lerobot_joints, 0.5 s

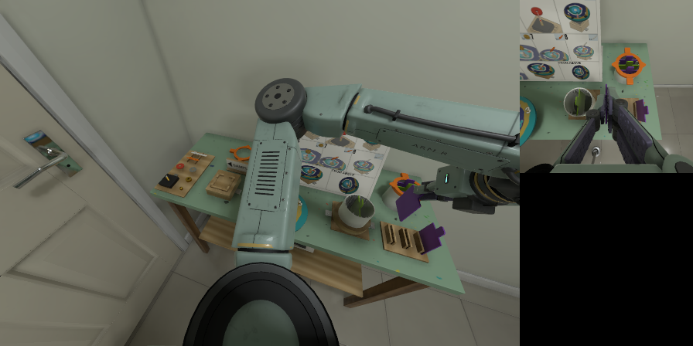R joints 2 111 70 122 -86 -105 75, 487 -384 232, 53 -18 -83, -31 -95 1, 2. Torso joints 612. Base. Camera 235 1 561, 68 1 -74, 1 -100 0
{"j1.pos": 1.7, "j2.pos": 110.7, "j3.pos": 69.8, "j4.pos": 122.1, "j5.pos": -85.5, "j6.pos": -105.2, "j7.pos": 75.0, "grip.pos": 2, "t1.pos": 612.2, "forward.pos": 0.0, "left.pos": 0.0, "turn_left.pos": 0.0}

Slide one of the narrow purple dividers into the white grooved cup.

{"j1.pos": -17.5, "j2.pos": 109.3, "j3.pos": 63.8, "j4.pos": 131.6, "j5.pos": -88.3, "j6.pos": -101.3, "j7.pos": 82.6, "grip.pos": 0, "t1.pos": 611.1, "forward.pos": 0.0, "left.pos": 0.0, "turn_left.pos": 0.0}
